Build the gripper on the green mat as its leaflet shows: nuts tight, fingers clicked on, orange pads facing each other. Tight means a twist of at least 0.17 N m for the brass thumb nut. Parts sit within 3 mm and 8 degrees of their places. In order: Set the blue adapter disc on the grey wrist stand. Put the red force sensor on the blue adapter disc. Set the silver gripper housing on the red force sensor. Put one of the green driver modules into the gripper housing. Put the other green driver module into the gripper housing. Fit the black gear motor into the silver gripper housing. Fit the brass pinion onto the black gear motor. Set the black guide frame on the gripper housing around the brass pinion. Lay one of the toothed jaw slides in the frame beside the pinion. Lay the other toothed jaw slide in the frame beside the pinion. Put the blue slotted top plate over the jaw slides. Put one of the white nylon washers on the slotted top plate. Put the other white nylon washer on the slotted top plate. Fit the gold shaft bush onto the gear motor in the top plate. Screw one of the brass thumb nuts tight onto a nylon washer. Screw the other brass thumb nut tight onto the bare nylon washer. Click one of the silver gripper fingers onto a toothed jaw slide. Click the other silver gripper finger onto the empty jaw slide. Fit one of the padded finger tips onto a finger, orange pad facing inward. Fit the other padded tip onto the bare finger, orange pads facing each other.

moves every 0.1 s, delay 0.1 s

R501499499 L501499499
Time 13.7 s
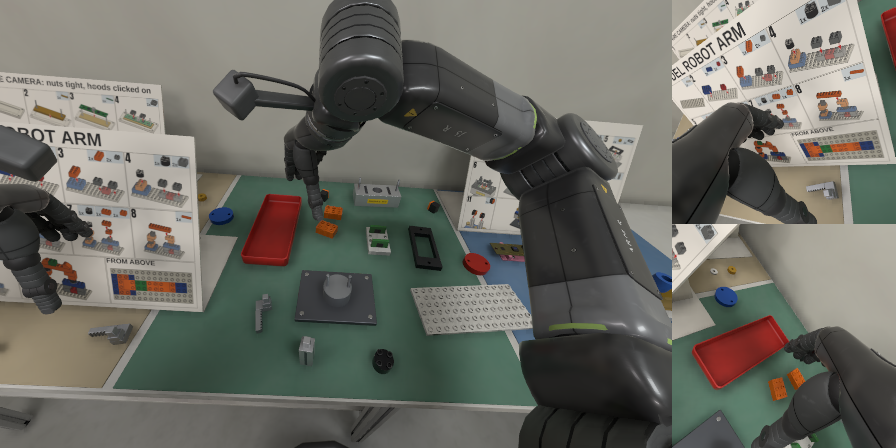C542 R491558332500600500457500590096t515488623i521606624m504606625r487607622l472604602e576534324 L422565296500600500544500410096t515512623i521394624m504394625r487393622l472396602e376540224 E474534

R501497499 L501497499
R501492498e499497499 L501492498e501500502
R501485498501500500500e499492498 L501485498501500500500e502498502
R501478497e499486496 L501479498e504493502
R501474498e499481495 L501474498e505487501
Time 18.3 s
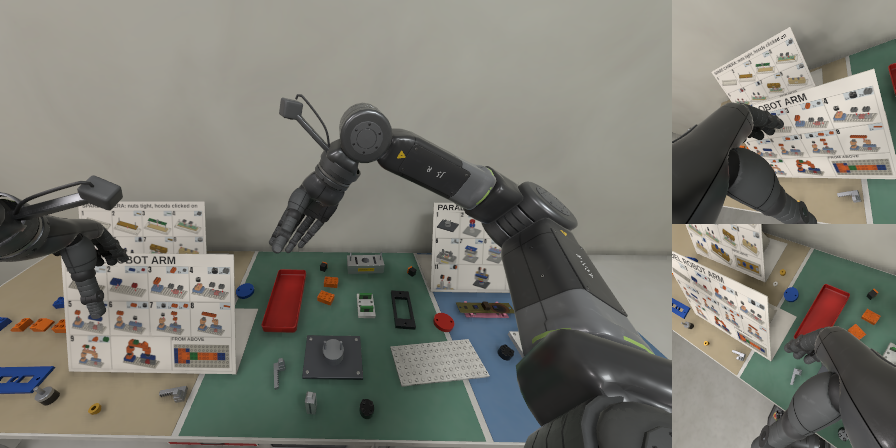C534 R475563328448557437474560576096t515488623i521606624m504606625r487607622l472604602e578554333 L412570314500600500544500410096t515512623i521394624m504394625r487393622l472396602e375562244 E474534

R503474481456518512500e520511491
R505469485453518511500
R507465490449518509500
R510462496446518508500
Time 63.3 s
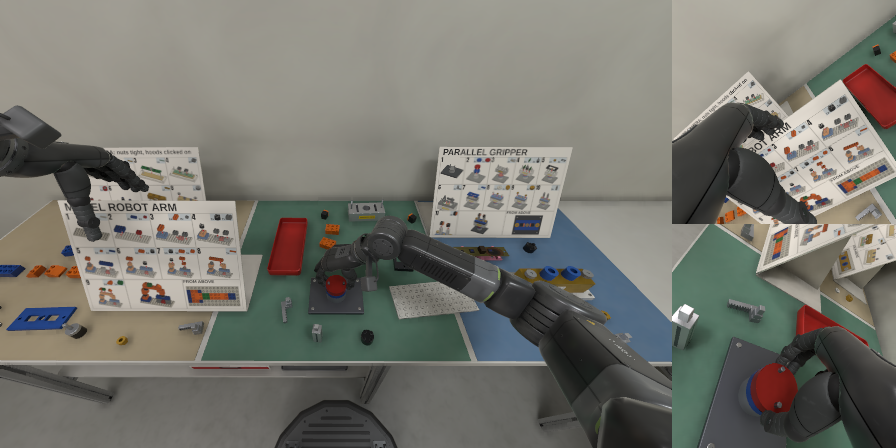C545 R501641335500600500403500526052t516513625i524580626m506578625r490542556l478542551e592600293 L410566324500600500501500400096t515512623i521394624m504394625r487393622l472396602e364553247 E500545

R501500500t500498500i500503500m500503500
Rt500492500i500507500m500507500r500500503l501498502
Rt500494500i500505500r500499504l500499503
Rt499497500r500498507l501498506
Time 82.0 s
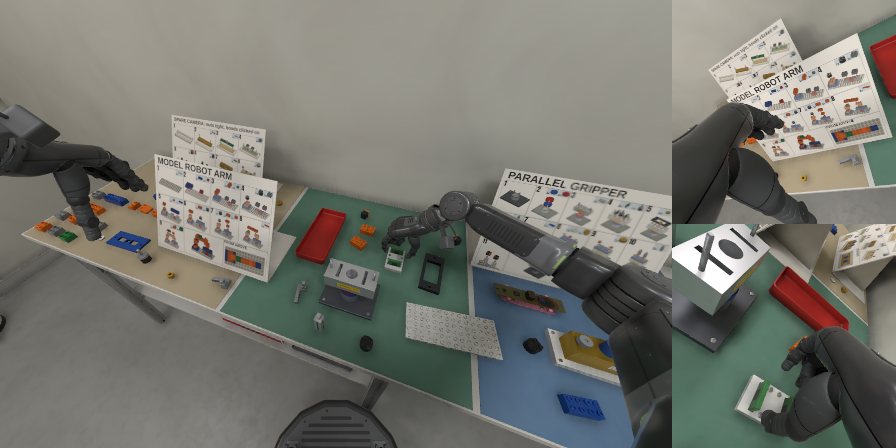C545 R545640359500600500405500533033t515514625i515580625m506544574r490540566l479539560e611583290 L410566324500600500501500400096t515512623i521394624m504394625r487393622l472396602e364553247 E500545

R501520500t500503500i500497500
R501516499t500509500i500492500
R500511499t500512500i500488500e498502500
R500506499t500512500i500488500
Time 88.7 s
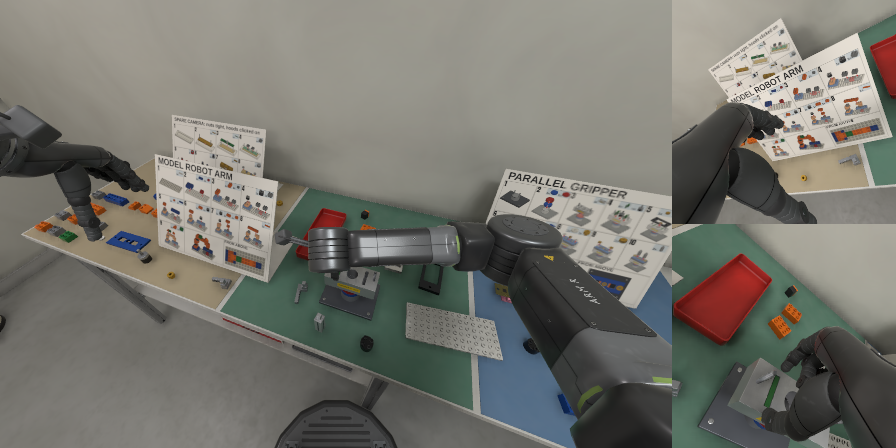C545 R503626338501600500534500594030t515516624i515578625m506543572r490540562l478539556e574577312 L411566324500600500501500400096t515512623i521394624m504394625r487393622l472396602e365553247 E500545

R527491517500478500500t500498500i500502500r500500502l501500502
R539501524500470500500r500500502e558484482
R544505528500465500500r500500502l500500501
R546507530499463501500r500500502l500501501
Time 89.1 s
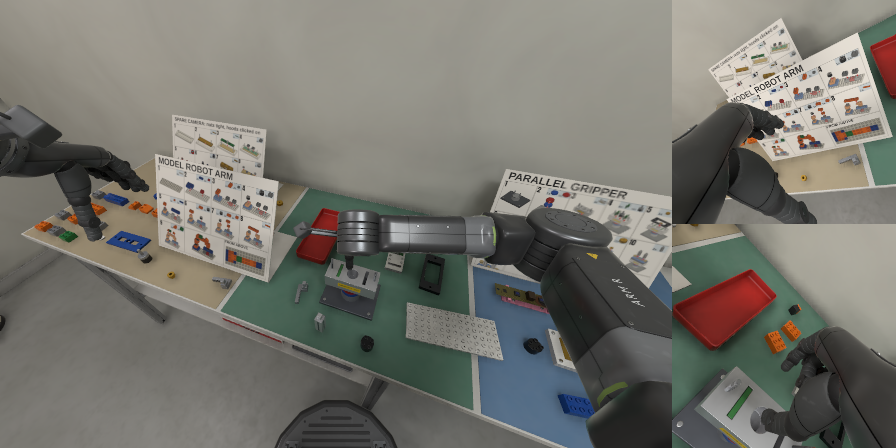C545 R512622344501600500509500600032t515515624i515579625m506543574r490540564l479538559e589571308 L411566324500600500501500400096t515512623i521394624m504394625r487393622l472396602e365553247 E500545

R546508530499463501500
R543507529500464501500
R541506528501466501500e528483480
R538505526501469501500
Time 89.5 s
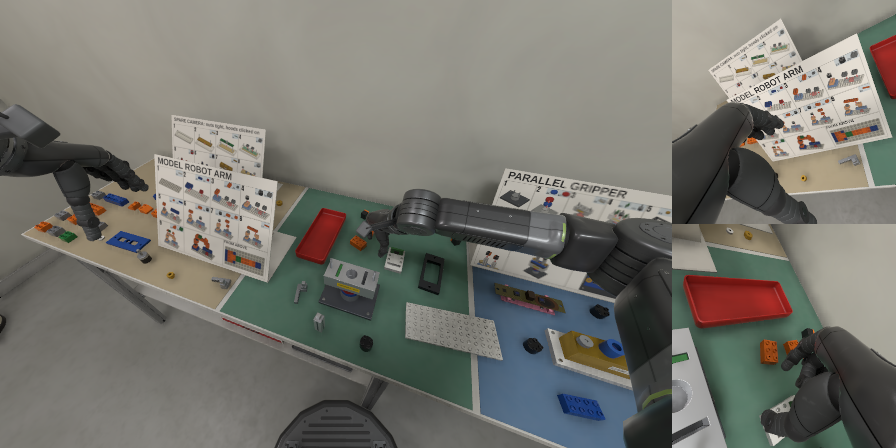C545 R529625356501600499460501592032t515514624i515579625m506543574r490540566l479539560e608567297 L410566324500600500501500400096t515512623i521394624m504394625r487393622l472396602e364553247 E500545

R536505525500471501500
R533506523500473501500
R529511520501472501500
R523519515501470501500
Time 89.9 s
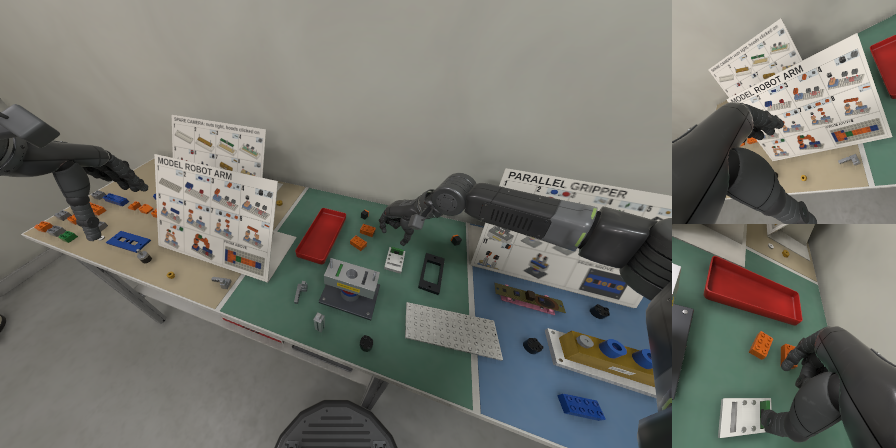C545 R543627366501600499427501569032t515514624i515579625m506543574r490540566l479539560e612564294 L410566324500600500501500400096t515512623i521394624m504394625r487393622l472396602e364553247 E500545

R515525509500472501500
R507526504500476500500
R502518500501485500500
R500507499501493500500
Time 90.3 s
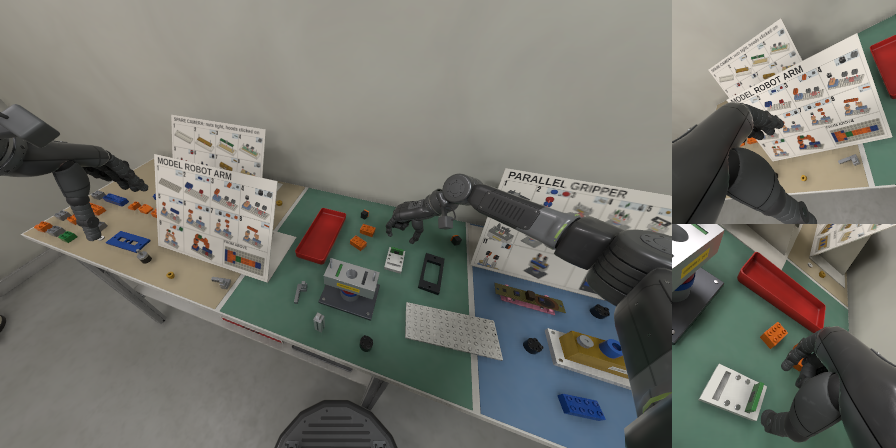C545 R549636370500600499408500538032t515514624i515580625m506543574r490540566l479539560e607572297 L410566324500600500501500400096t515512623i521394624m504394625r487393622l472396602e364553247 E500545

hold
R501499499
hold
R501503499
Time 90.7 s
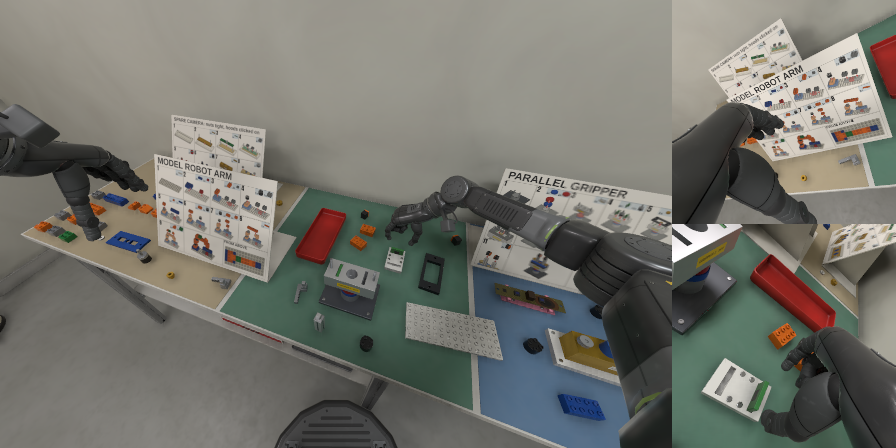C545 R549638370500600500405500532032t515514624i515580625m506543574r490540566l479539560e606574298 L410566324500600500501500400096t515512623i521394624m504394625r487393622l472396602e364553247 E500545

R501511499
R501519499
R500522499
R500519499t500505500i500496500e495507501
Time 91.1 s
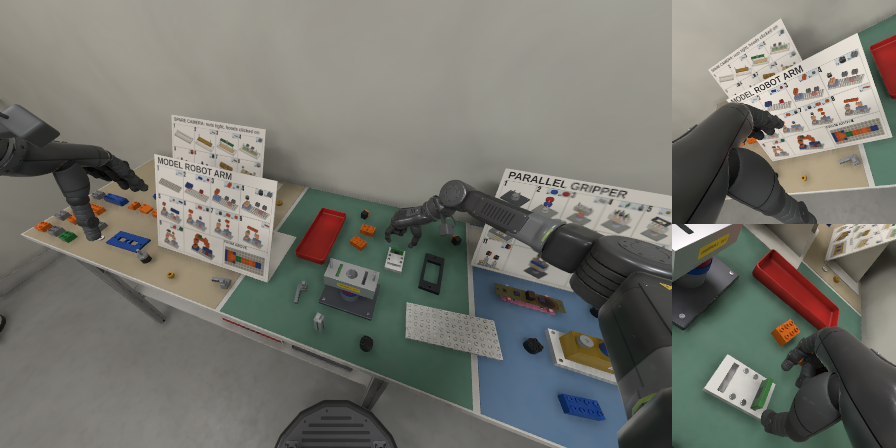C545 R549642370500600500405500533032t515514624i515580625m506543574r490540566l479539560e605576297 L410566324500600500501500400096t515512623i521394624m504394625r487393622l472396602e364553247 E500545

R500515499t500510500i500490500
R501509499t500512500i500488500
R501504499t500511500i500489500
R501501499t500502499i500497499
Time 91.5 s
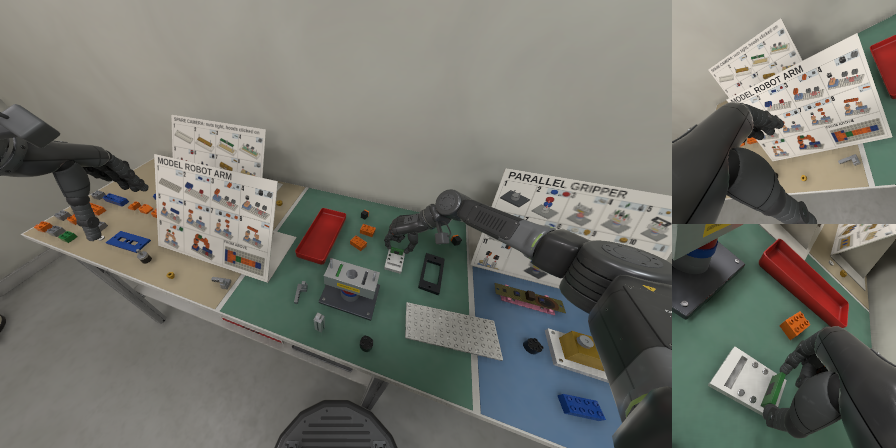C545 R549649370500600500405500533022t515521625i515573626m506543574r490540566l479539560e603579298 L410566324500600500501500400096t515512623i521394624m504394625r487393622l472396602e364553247 E500545

R501502499t500508498i501492498m500500498r500500497l500500498
Rt501513496i502487496m500500497l501500497
Rt501513497m500500497r500500497
Rt501515497i502485497m500500497r500500497l501501497
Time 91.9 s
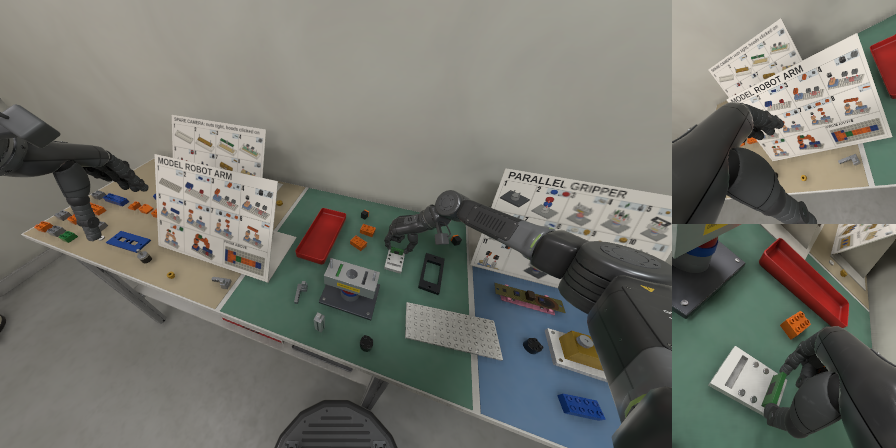C545 R549649371500600500405500533021t515522624i515572625m507544572r490540564l479539558e603579298 L410566324500600500501500400096t515512623i521394624m504394625r487393622l472396602e364553247 E500545

Rm500500497r500500497
Rm500500497r500500497l500500498
Rm500500497r500500497l500500498
R501496499
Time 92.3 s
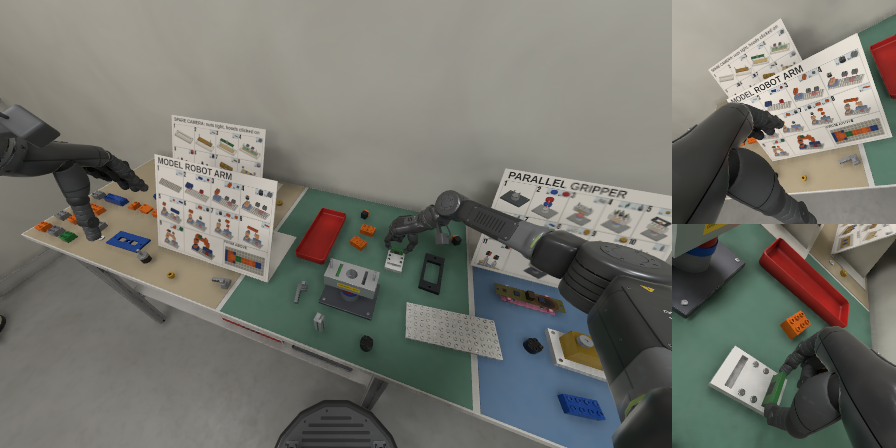C545 R549649371500600500405500533021t515522624i515571625m507544568r490540561l479540555e603579298 L410566324500600500501500400096t515512623i521394624m504394625r487393622l472396602e364553247 E500545

R501489498m500500497r500501497l500501498
R500480498500502500500
R498472497500504500500
R496466493500509500500t501514497m500501498r500501499l500501499
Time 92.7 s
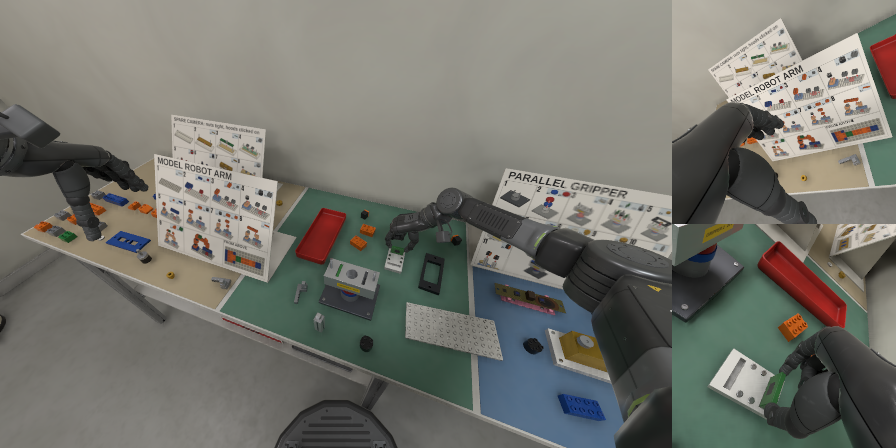C545 R549646370500600500406500533021t515522624i515571625m507544565r490541557l478541552e604577297 L410566324500600500501500400096t515512623i521394624m504394625r487393622l472396602e364553247 E500545

R492461488500515500500e520473491
R489455484500521500500e522466489
R487449482500525500500r499501499l500500499
R485445480500527501500
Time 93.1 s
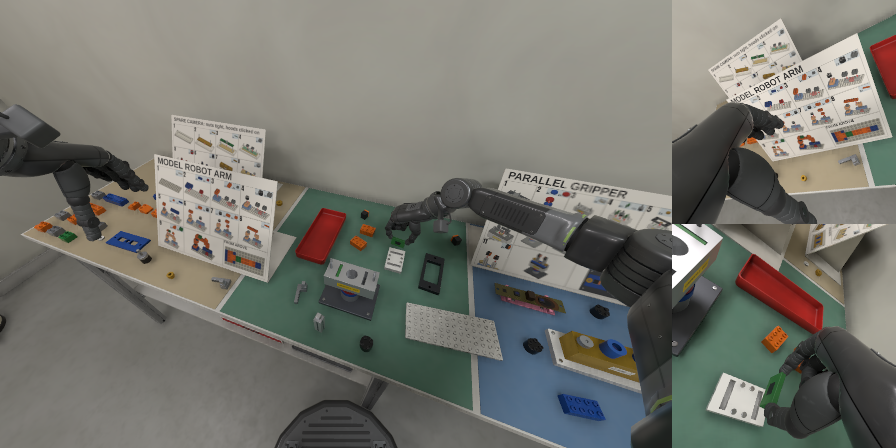C545 R546631367500600500413500550021t515522624i515571625m507545563r490542557l478542552e611567294 L410566324500600500501500400096t515512623i521394624m504394625r487393622l472396602e364553247 E500545

R484442480500529501500
R484441479499530501500
R484441479499531500500
R482447478499532500500
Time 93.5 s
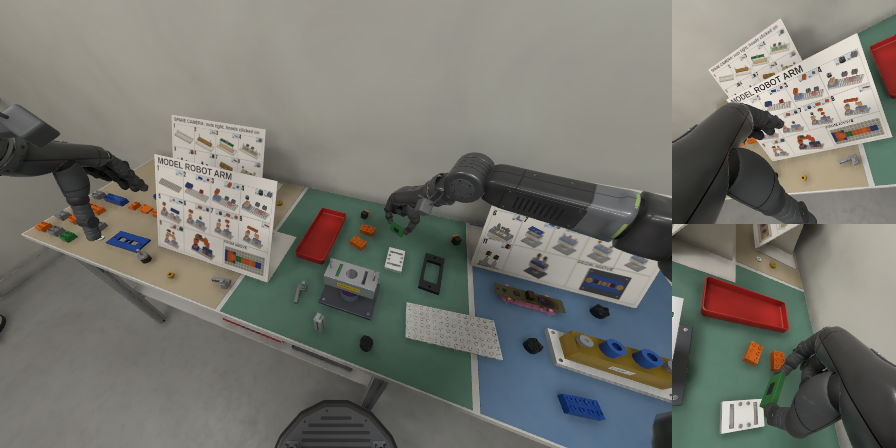C545 R540609359500600501438499579021t515522624i515571625m507545563r490542556l478542551e616554291 L410566324500600500501500400096t515512623i521394624m504394625r487393622l472396602e364553247 E500545

R480458475500533500500e485472512
R477485471499534500500
R475513468499533500500
R474534467499532500500
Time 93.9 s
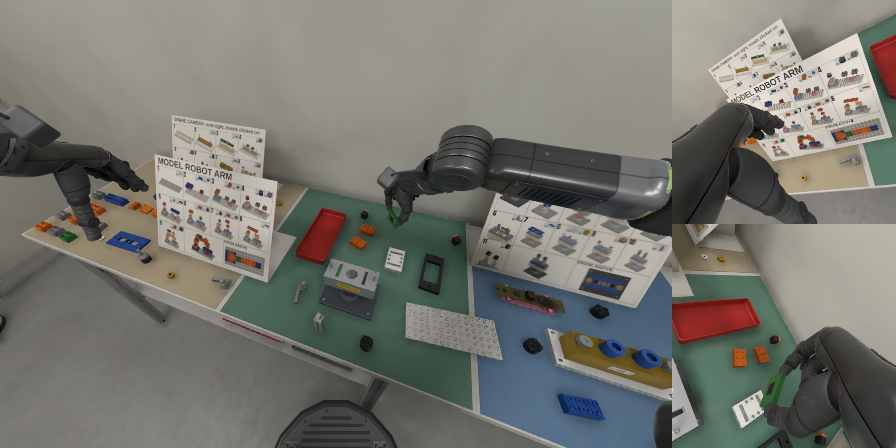C545 R532593349500600501478499597021t515522624i515571625m507545563r490542556l478542551e612545295 L410566324500600500501500400096t515512623i521394624m504394625r487393622l472396602e364553247 E500545

R475541469500529500500
R478541472500526500500
R482537476500522500500e461520523
R488532483499515500500e469518515
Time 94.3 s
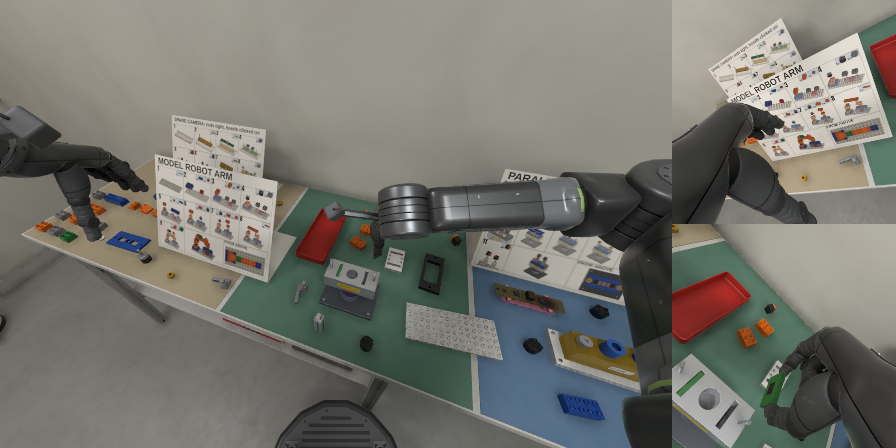C545 R523608337500600501518499598021t515522624i515571625m507545563r490542556l478542551e597550306 L410566324500600500501500400096t515512623i521394624m504394625r487393622l472396602e364553247 E500545

R493527490500509500500e481515509 Le500501500
R498520495
R501511497
R501501499
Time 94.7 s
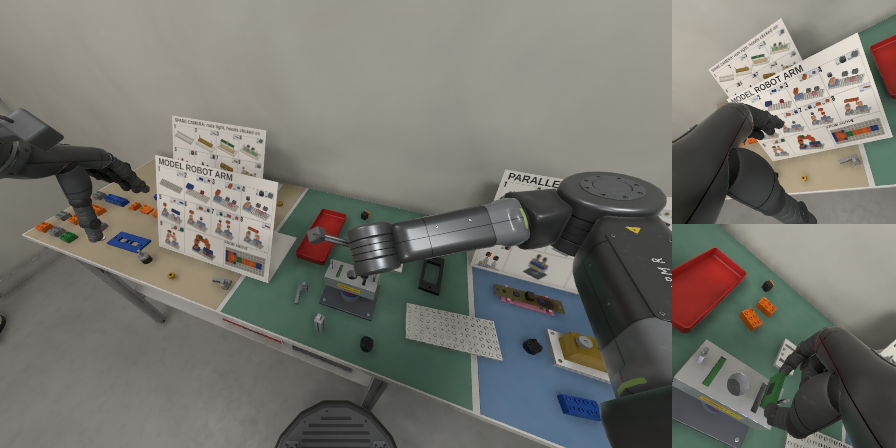C545 R519620332500600501532499595021t515522624i515571625m507545563r490542556l478542551e589557310 L411566324500600500501500400096t515512623i521394624m504394625r487393622l472396602e364553247 E500545

R501500499499500500500
hold
hold
hold
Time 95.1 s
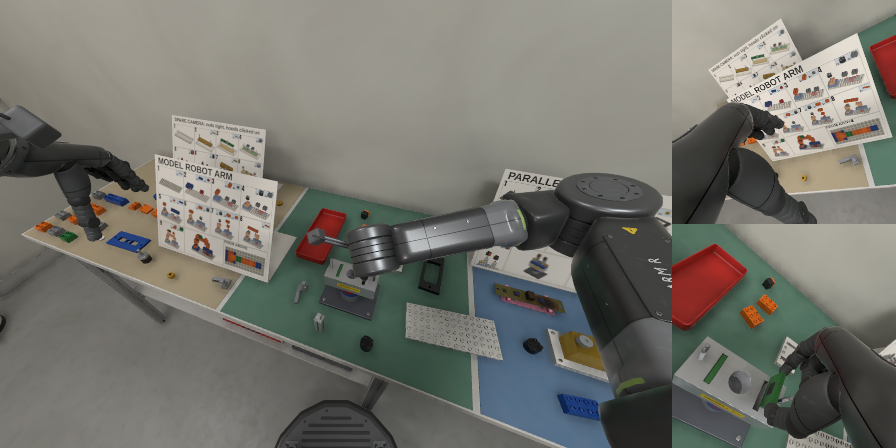C545 R519620332500600500533500595021t515522624i515571625m507545563r490542556l478542551e589557310 L411566324500600500501500400096t515512623i521394624m504394625r487393622l472396602e364553247 E500545

R501501499
R501503499501501500500
R501505499
R501506499500501500500
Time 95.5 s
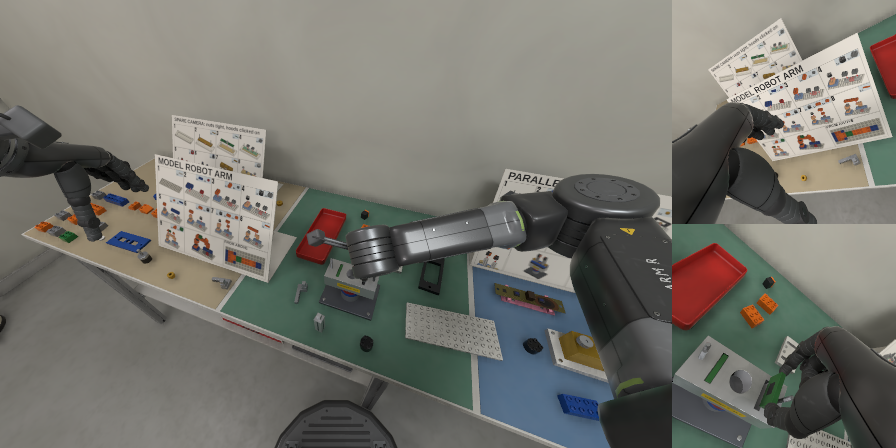C545 R519621332500600501533499594021t515522624i515571625m507545563r490542556l478542551e589558310 L410566324500600500501500400096t515512623i521394624m504394625r487393622l472396602e364553247 E500545

R501506499500501500500
R501505499t502514497r500501500
R501505500
R501505500
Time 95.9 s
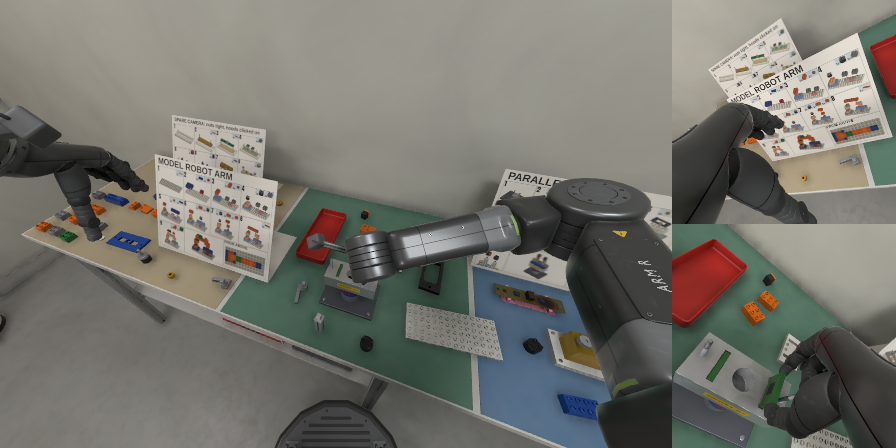C545 R519623332501600501534499594021t516522624i515571625m507545563r490543556l478542551e588559310 L410566324500600500501500400096t515512623i521394624m504394625r487393622l472396602e364553247 E500545

R501506499
R501506499
R501506499
R501505500
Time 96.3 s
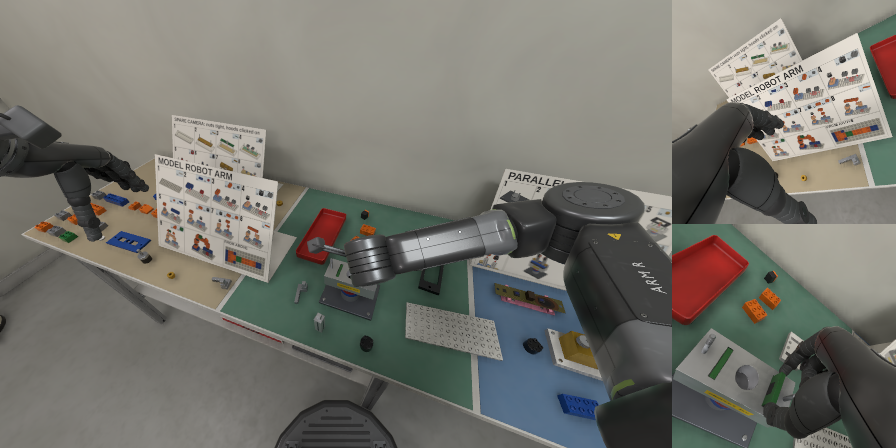C545 R519626332501600501534499594021t516522624i515571625m507545563r490543556l478542551e588561310 L411566324500600500501500400096t515512623i521394624m504394625r487393622l472396602e364553247 E500545

hold
R501501499
hold
hold
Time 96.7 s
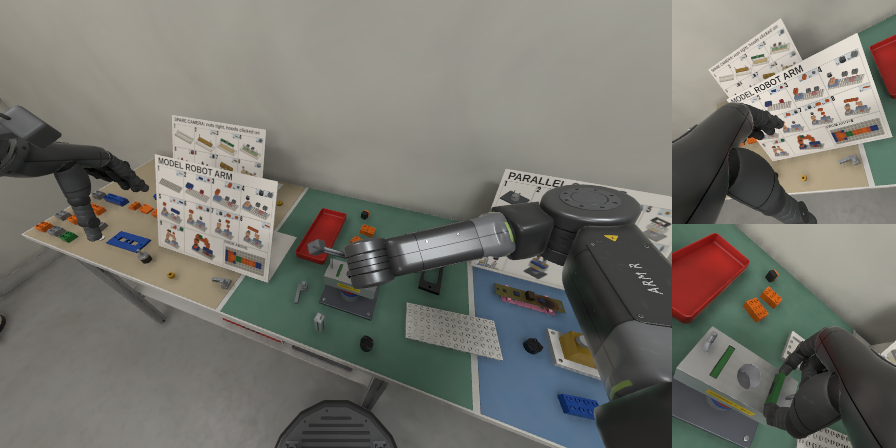C545 R519627332501600501534499594021t516522624i515571625m507545563r490543556l478542551e588562310 L411566324500600500501500400096t515512623i521394624m504394625r487393622l472396602e364553247 E500545

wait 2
Li499500500m500513500r500505501
Li497500500m500539491r500528499l501515506
Li495500500m501556468r501560478l505546502
Li495500500m502546454r502559452l507563478
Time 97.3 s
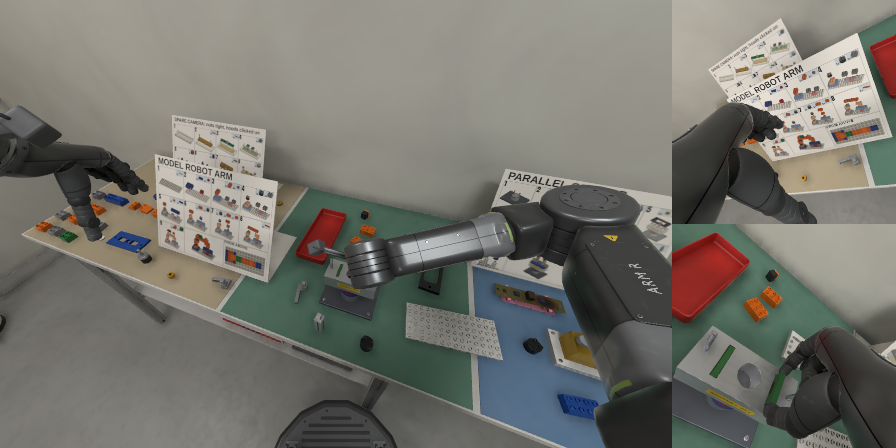C545 R519627332501600501534499594021t516522624i515571625m507545563r490543556l478542551e588562310 L411566324500600500501500400094t515512623i520394624m504410624r487402623l472399604e364553247 E500545

Lm502523460r504534448l506547454
Lm501506479l503519458
Lr500500488l500500479
Lr500500497l500498494
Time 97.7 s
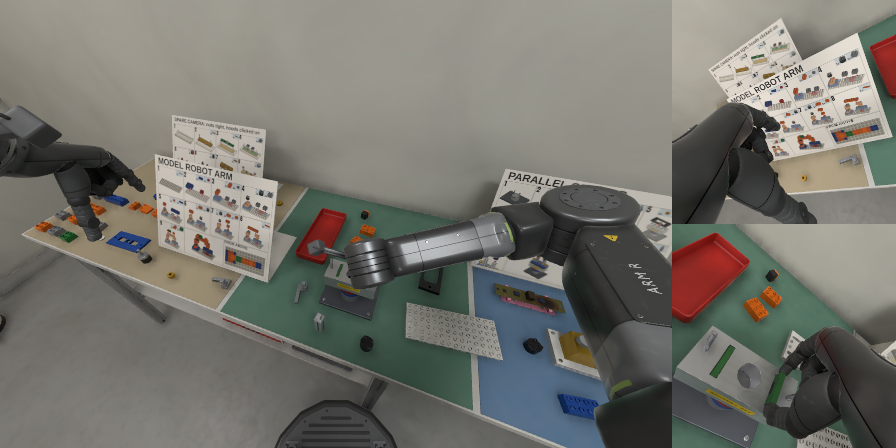C545 R519627332501600501534499594021t516522624i515571625m507545563r490543556l478542551e588562310 L410566324500600500501500400072t515512623i515395624m506456576r490460570l479462567e364553247 E500545

Lm500500499l501500498
Lr500500499l501500498
hold
Ll500500499
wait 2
Rt501510498i501490498
Rt500503500i500497500
Rt500499500i500501500
Rt500499500i500501500
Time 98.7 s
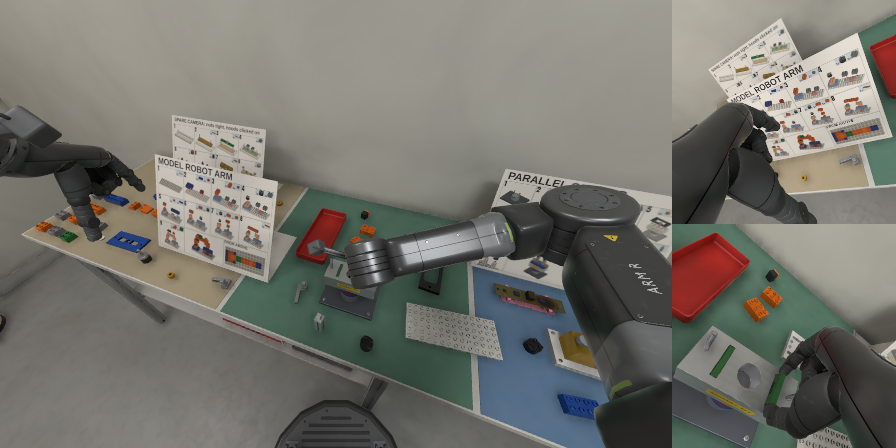C545 R519627332501600501534499594023t516521624i515572626m507545563r490543556l478542551e588562310 L411566324500600500501500400072t515512623i515395624m506456574r490460566l479461560e364553247 E500545

Rt500498500i500502500
Rt500498500i500502500
Rt500495500i500505500m500499502r500499502l500499501
Rt500496500m500499506r500497503l500499504
Rt499498500r500498506l500499503
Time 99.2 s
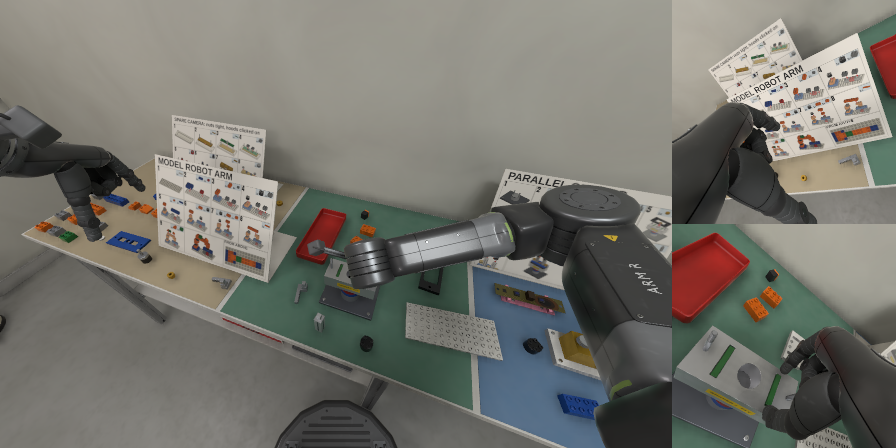C545 R519627332501600501534499594027t516518624i515575626m507544563r490543556l478541551e588562310 L411566324500600500501500400072t515512623i515395624m506456574r490460566l479461560e364553247 E500545

Rm500500506r500500505l501499505
R501497500m500500506r500500503l501500503 L500500500t500497501i500509502
R502487499r500500502l500500503 L493507505500499500500t500491502i500514502
R505477499r500500502l500500502 L484515510500497500500t500489501i500516501
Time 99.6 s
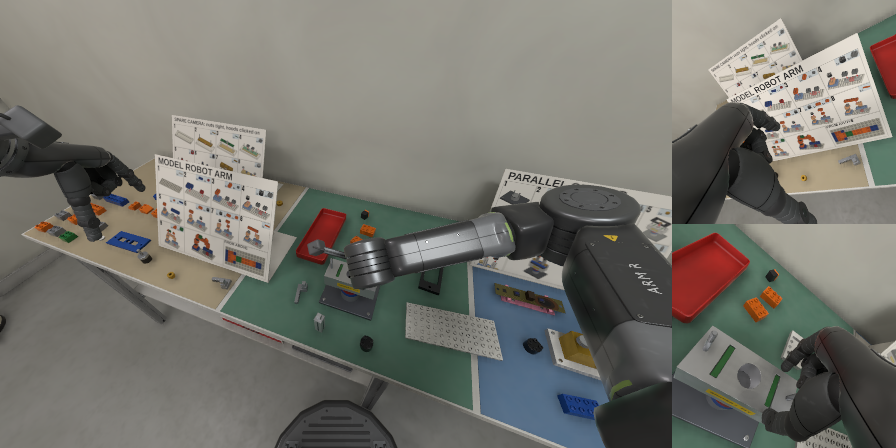C545 R519627332501600501534499594030t515516624i515578626m507543571r490541562l478540556e588562310 L410566324500600500501500400070t515512623i515397624m506456574r490460566l479461560e364553247 E500545

R514469498r500500502e513478495 L475523515500496500500t500489500i500512500
R525466497r500500502l501500501e524475489 L469529519500495500500t500490500i500511500
R536464496l501500501 L464533522500494500500t500489500i500512500
R542466495 L463534523501494501500t500487500i500511500
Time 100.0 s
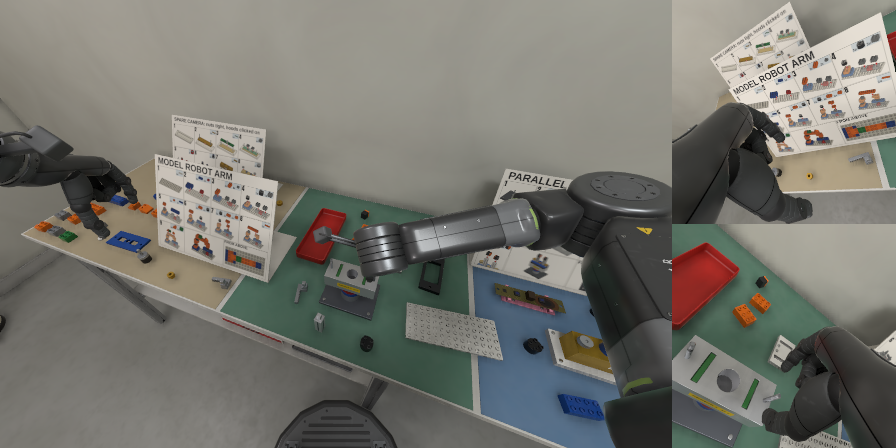C545 R524616332501600501534499594030t515516624i515578626m507543574r490541565l478540558e593554308 L401574330501600499505499400047t515498624i515415625m506456574r490460566l479461560e364554243 E500545

R545465495r500499501l500499501 L462535524501494501500t500489500i500505500
R545466495 L462536524501494501500t500490500i500503500
R545465495 L460537525501493500500t500497500i500507499l500500499
R545466495e538484458 L460536525501493500500t501483497i502522495m500500497r500499498l500500498
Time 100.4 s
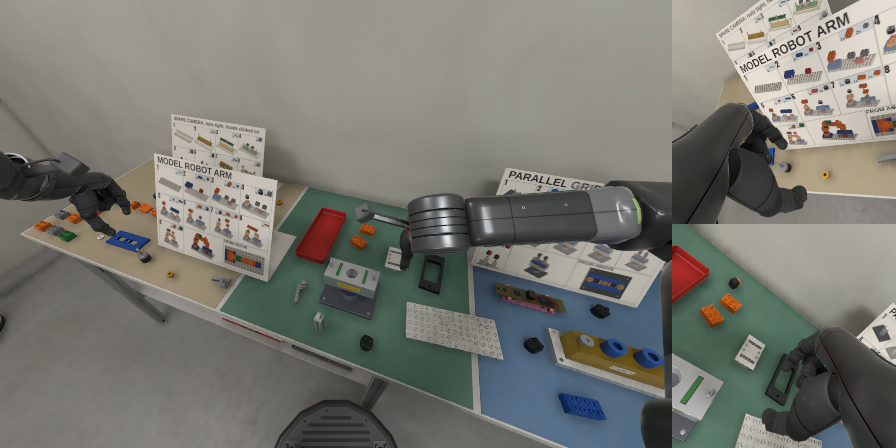C545 R540602330500600501534499594030t515516624i515578626m507543574r490540566l478539559e610547296 L386588339500600499514499401029t515485625i515424626m506456574r490460566l479461560e364555242 E500545

R544466495 L461536524500494500500t500498500i500499500m500500501r500499500l501500500
R545466495 L462536525501494501500i499493501m500500501r500500501
R545466495499500500500 L462537525501494501500l500500501
R546465495 L461536525501493501500
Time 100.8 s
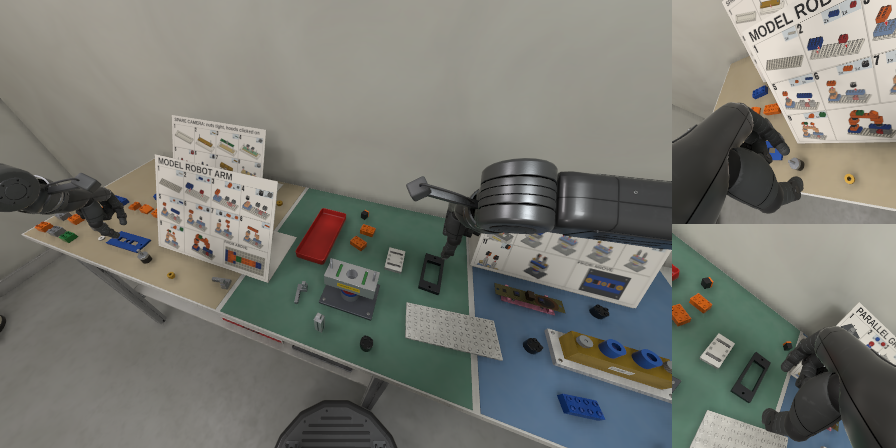C545 R558590328500600501534499594030t515516624i515578626m507543574r490540566l478539559e625543279 L370604349501600499522499402020t515478624i515430625m506456574r490459566l479461559e364559248 E500545

R545465496 L461536525500493501500i500499500
R544466496 L462538525500494501500e510514530
R543467496 L467539523501494500500e512517529
R540469495 L473539519501494500500e513518526
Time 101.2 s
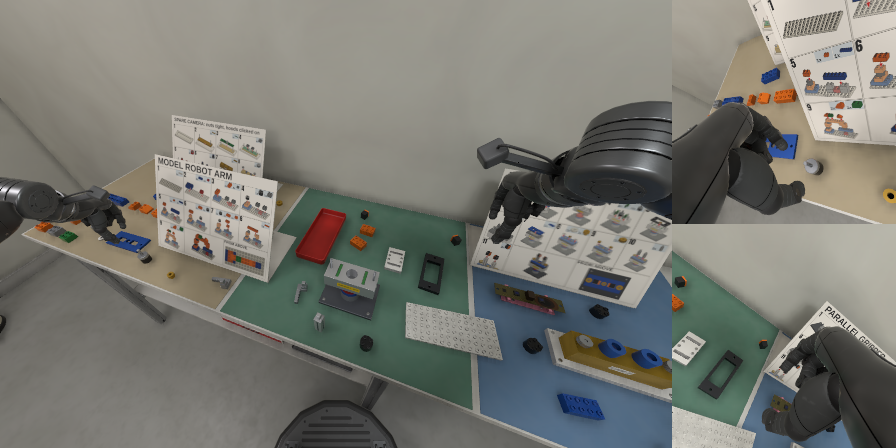C545 R575576327500600500534500594030t515516624i515578626m507543574r490540566l478539559e633544263 L354619358500600499530499405024t515481625i515426625m506456574r490460566l478461560e367565258 E500545

R535473496 L484540511501494501500e511519518
R527480497 L493533506501496501500e508514511
R516488498 L499520502e504507506
hold
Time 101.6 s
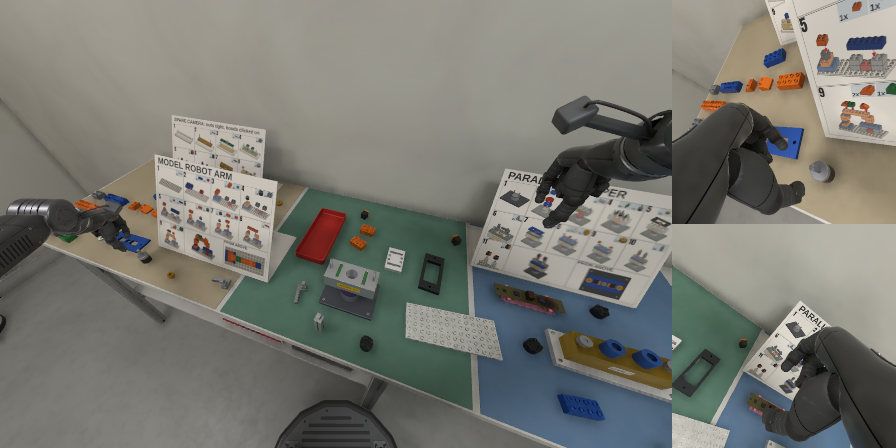C545 R589566325500600500534500594030t515516624i515578626m507543574r490540566l478539559e636546253 L346634363500600500537500407025t515481625i515426625m506456574r490460566l478461560e371572266 E500545

R501499499500500500500
hold
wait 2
L500498500500499500500
L501497500
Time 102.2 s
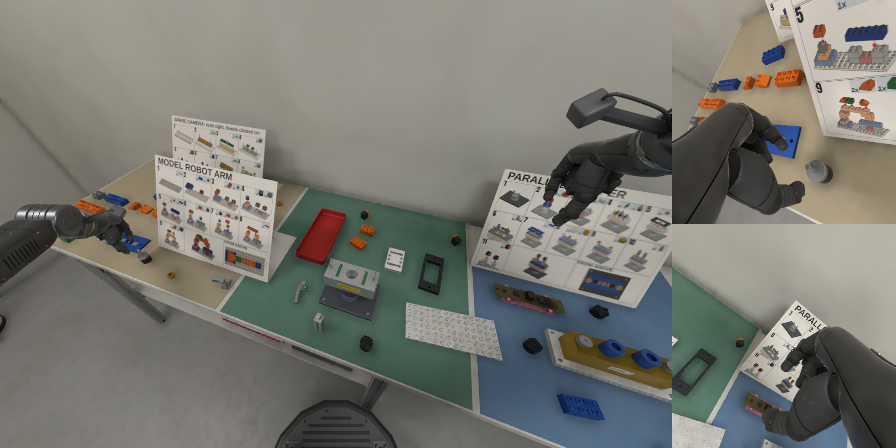C545 R590565325500600500534500594030t515516624i515578626m507543574r490540566l478539559e636546252 L345636364500600500538500407025t515481625i515426625m506456574r490460566l478461560e372572267 E500545

R500500500
hold
hold
L501501500
L504510500
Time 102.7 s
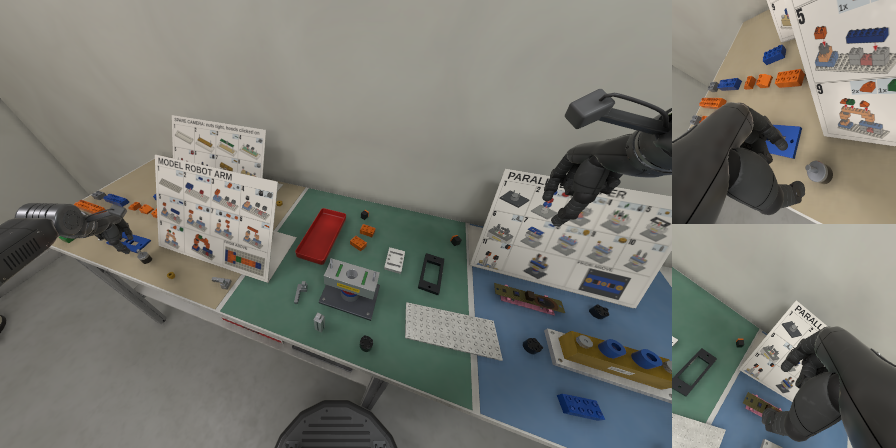C545 R590565325500600500534500594030t515516624i515578626m507543574r490540566l478539559e636546252 L346636364500600500538500408025t515481625i515426625m506456574r490460566l478461560e372572267 E500545

L507521500
L507528500
L506528500t500496500i500502500
L504523501t500494500i500505500
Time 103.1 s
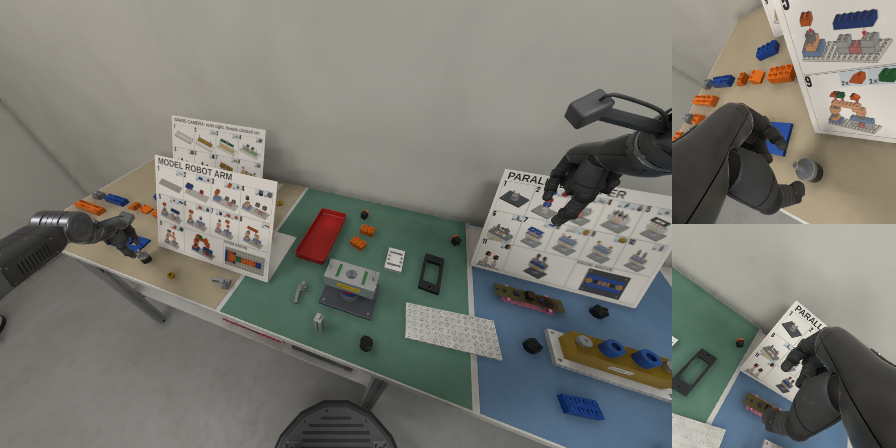C545 R590565325500600500534500594030t515516624i515578626m507543574r490540566l478539559e636546252 L347643364500600500538500408025t515481625i515426625m506456574r490460566l478461560e373575268 E500545

L501515500t500494500
L501508500t500495500i500505500
Lt500495500i500505500
Lt500498500i500505500
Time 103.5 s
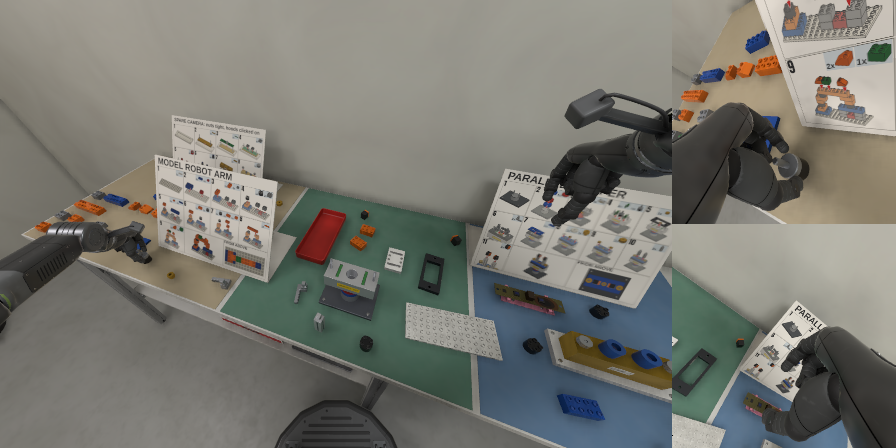C545 R590565325500600500534500594030t515516624i515578626m507543574r490540566l478539559e636546252 L348650364500600500538500408016t515475625i515430625m506456574r490460566l478461560e375578269 E500545

L500499500t500501500i500505500
Lt500495499i500504499
Lt501486497i501511497m500500498r500500497l501500498
Lt502478493i503517494m500500497
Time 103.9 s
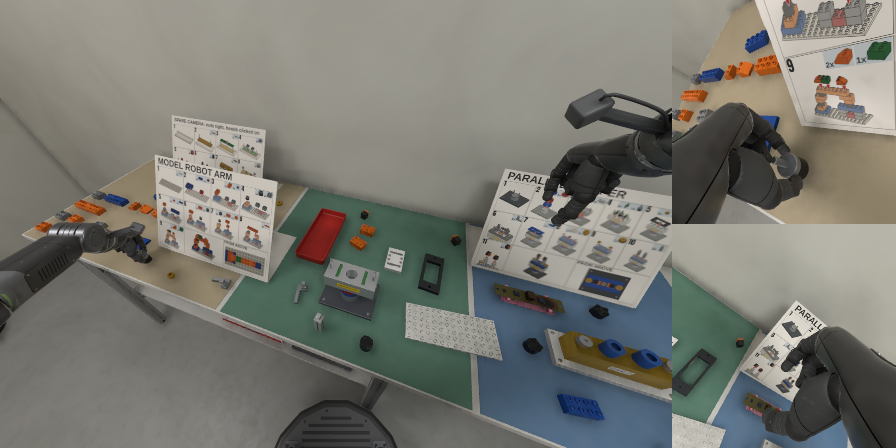C545 R590565325500600500534500594030t515516624i515578626m507543574r490540566l478539559e636546252 L348650364500600500538500408013t515474625i515434625m506456574r490460566l478461560e375578269 E500545

Lt502477492i503519493m500500497r500500497l501500497
Lt502477493i503521493m500500497r500500497
L501495499t502479493m500500497r500500497l501500497
L501489499t501479493m500500497r500500497
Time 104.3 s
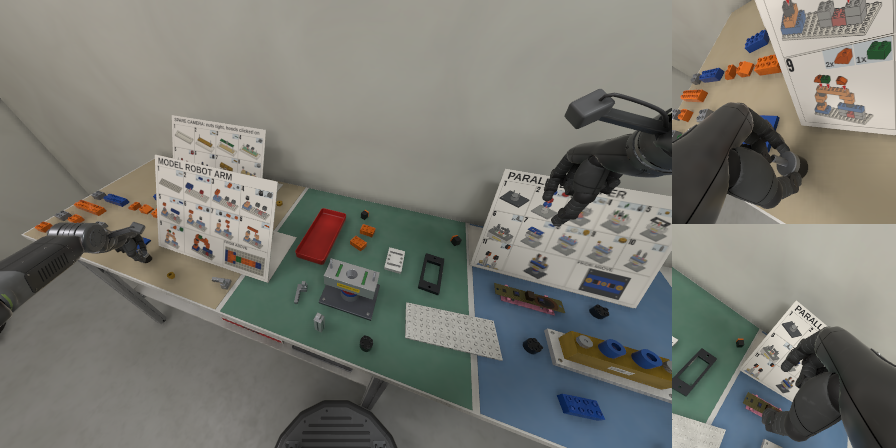C545 R590565325500600500534500594030t515516624i515578626m507543574r490540566l478539559e636546252 L348650364500600500538500408010t516471624i515434625m506456570r490460562l479461556e375578269 E500545

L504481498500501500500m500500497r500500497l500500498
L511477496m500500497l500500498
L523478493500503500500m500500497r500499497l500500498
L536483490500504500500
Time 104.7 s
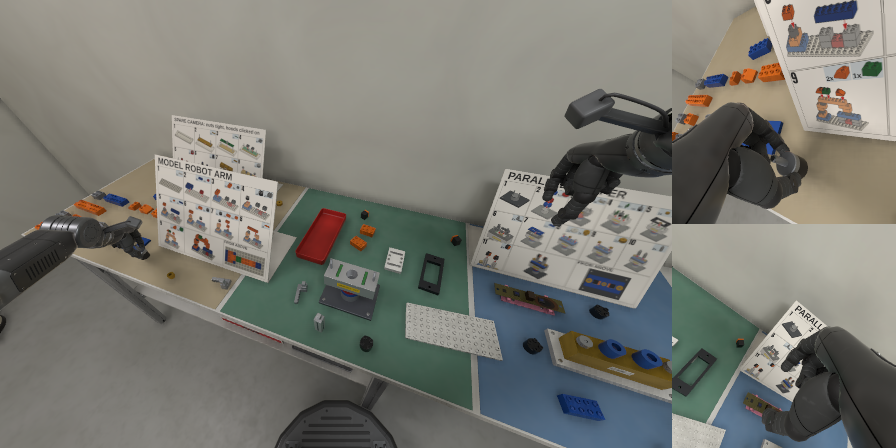C545 R590565325500600500534500594030t515516624i515578626m507543574r490540566l478539559e636546252 L351644363500600500537500407010t515471624i515434625m506456567r490460559l479461554e373575267 E500545

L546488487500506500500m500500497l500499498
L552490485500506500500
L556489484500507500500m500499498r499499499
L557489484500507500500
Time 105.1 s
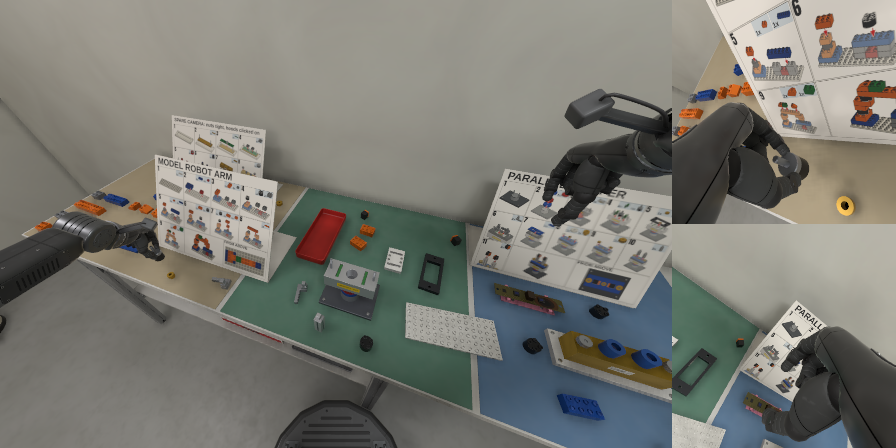C545 R590565325500600500534500594030t515516624i515578626m507543574r490540566l478539559e636546252 L369639359499600501530501405000t515462622i516444623m506456563r490459557l479460552e369572260 E500545

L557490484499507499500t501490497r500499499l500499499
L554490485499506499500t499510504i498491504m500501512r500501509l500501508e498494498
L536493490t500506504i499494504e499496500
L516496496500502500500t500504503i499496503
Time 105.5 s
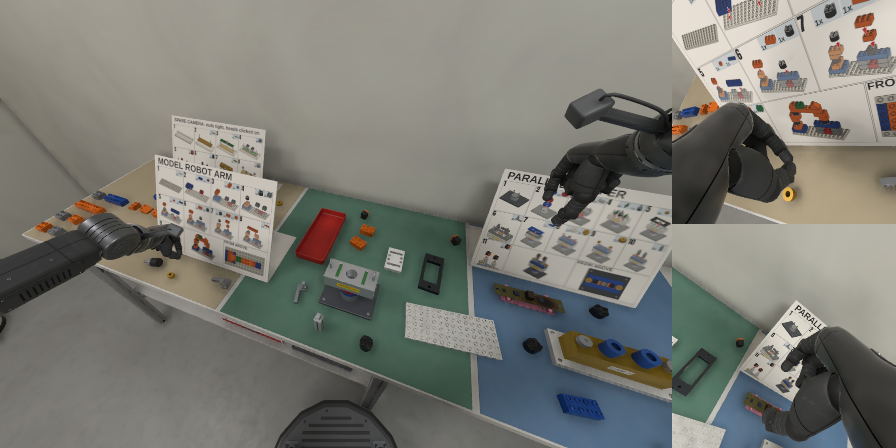C545 R590565325500600500534500594030t515516624i515578626m507543574r490540566l478539559e636546252 L390635353500600500522500402000t515461623i516444624m507457569r490460561l478460555e368570257 E500545

Lt500497501i500503501
Lt500495500i501505500
L500496499t500505500i500497500
L501484498501501499500t500512500i499489500
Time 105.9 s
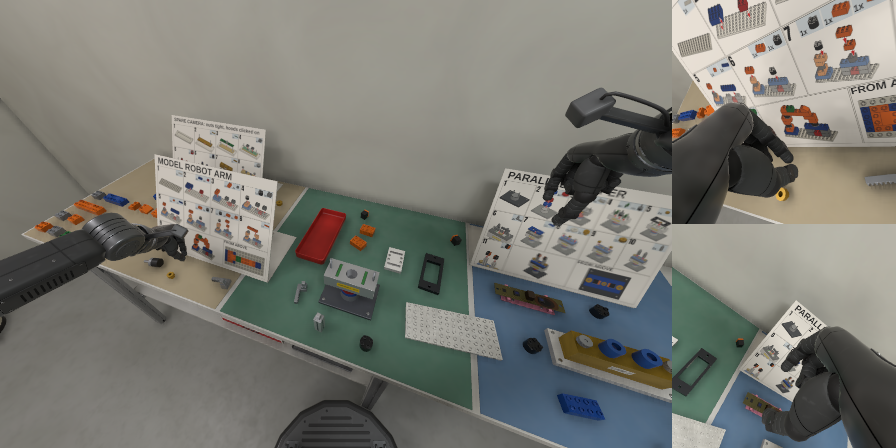C545 R590565325500600500534500594030t515516624i515578626m507543574r490540566l478539559e636546252 L392635352500600500521500402000t515460625i516445626m507456575r490460566l478461559e368569257 E500545

L503476497501503497500t500518500i499483500
L507484493503506492500t500515500i499485500
L512498490504509487500
L513507487504510485500
